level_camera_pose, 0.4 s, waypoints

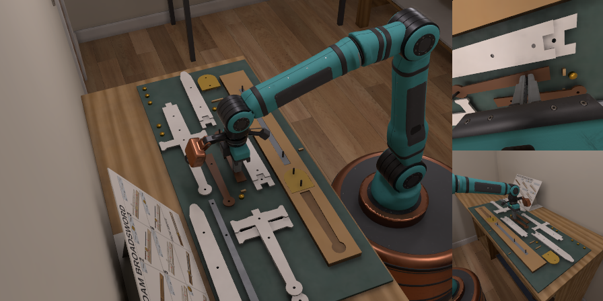R -29 1123 1065, -2 100 6, 33 6 -94, 4. Base. Camera 1167, -4 70 71, 100 5 0
R493781516498600506533506406004 B500500500

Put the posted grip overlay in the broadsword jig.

R495766515497600505552505415000
